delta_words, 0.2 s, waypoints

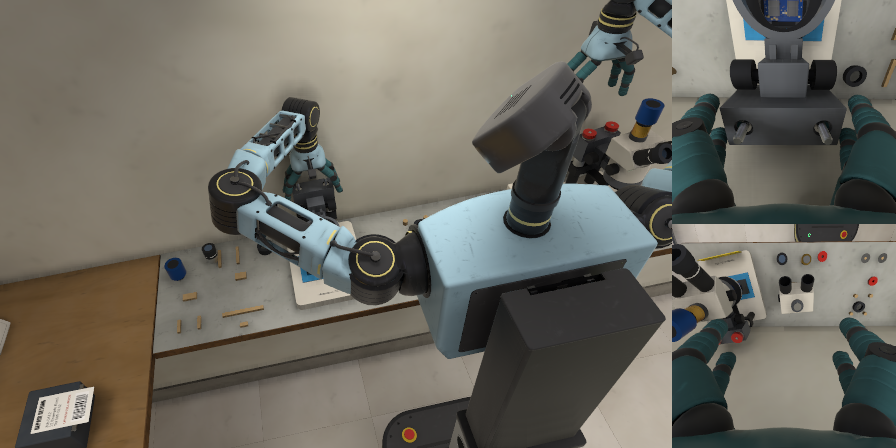R 485 584 883, 0 100 0, -98 0 -19, 101, tips 18 -59 131, 19 59 131, -19 59 131, -19 -59 131. L -124 829 899, 0 100 -1, -98 0 -19, 112, tips 19 66 131, 19 -67 131, -19 -66 131, -19 66 132. Base. Camera 1875, -6 73 68, 100 8 0

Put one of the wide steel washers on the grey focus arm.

R right 0 tipaway 0t500499500i500500500m500500500r500500501 L up 7t500501500i500500500m500500500r500499500 B500500500
